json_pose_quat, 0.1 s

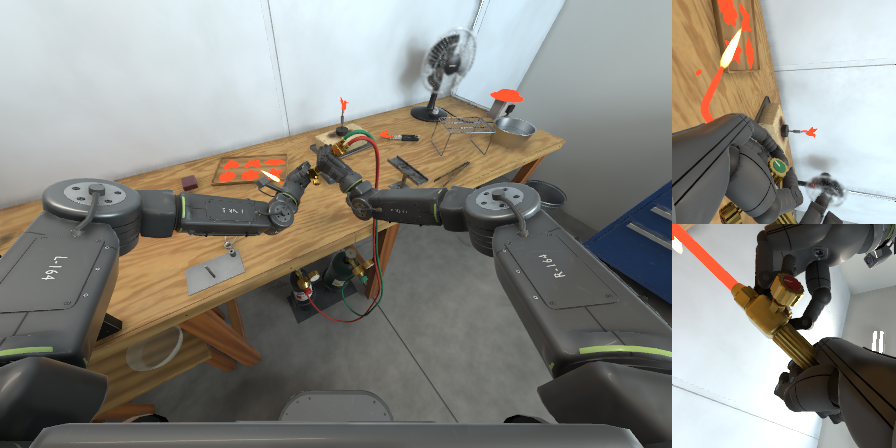R 706 27 1029, 94 9 32, -21 92 34, 0, tips 19 54 91, 17 37 54, 4 35 54, -8 31 50, -17 30 46. L 684 80 992, 64 -64 43, -75 -39 54, 2, tips 16 -28 91, 16 -47 91, 5 -39 51, -8 -36 47, -18 -35 43. Base. Head 0 49. Camera 134 1 1356, 66 0 -75, 0 -100 0
{"right": {"position": [0.706, 0.027, 1.029], "rotation": [0.791, 0.078, 0.577, 0.188], "gripper": 0.000, "thumb": [0.019, 0.054, 0.091], "index": [0.017, 0.037, 0.054], "middle": [0.004, 0.035, 0.054], "ring": [-0.008, 0.031, 0.050], "little": [-0.017, 0.030, 0.046]}, "left": {"position": [0.684, 0.080, 0.992], "rotation": [0.553, 0.532, -0.036, 0.640], "gripper": 0.002, "thumb": [0.016, -0.028, 0.091], "index": [0.016, -0.047, 0.091], "middle": [0.005, -0.039, 0.051], "ring": [-0.008, -0.036, 0.047], "little": [-0.018, -0.035, 0.043]}, "base": [0.000, 0.000, 0.000], "head": [0.001, 0.849]}

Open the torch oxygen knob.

{"right": {"position": [0.707, 0.028, 1.029], "rotation": [0.790, 0.081, 0.579, 0.186], "thumb": [0.020, 0.064, 0.083], "index": [0.017, 0.038, 0.052], "middle": [0.004, 0.035, 0.053], "ring": [-0.008, 0.034, 0.049], "little": [-0.017, 0.032, 0.044]}, "left": {"position": [0.686, 0.080, 0.992], "rotation": [0.531, 0.566, 0.019, 0.630], "gripper": 0.000, "thumb": [0.017, -0.047, 0.078], "index": [0.020, -0.030, 0.079], "middle": [0.005, -0.037, 0.054], "ring": [-0.009, -0.036, 0.048]}}
